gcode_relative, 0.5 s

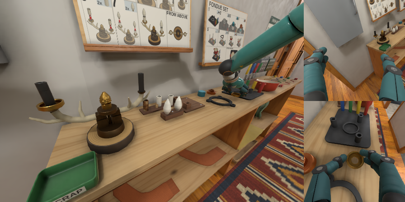R 438 -758 864, 0 -76 -65, -98 -14 15, 35, tips 0 -27 145, 12 21 145, -12 30 147. L 169 442 1156, 88 -43 -20, -47 -78 -41, 126, tips 0 75 145, 12 -74 147, -12 -74 147. Base. Head -29 25. Camera 189 -46 1070, 79 -45 -42, -49 -87 0

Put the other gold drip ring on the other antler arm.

T1 G91 G1 X26.4 Y120.3 Z41.4 A0.0 B-0.2 C6.0 S20.4
T1 M100 (thumb) 0.0 5.9 -2.4
T1 M100 (index) 0.0 -3.6 -1.9
T1 M100 (middle) 0.0 -4.2 -2.2
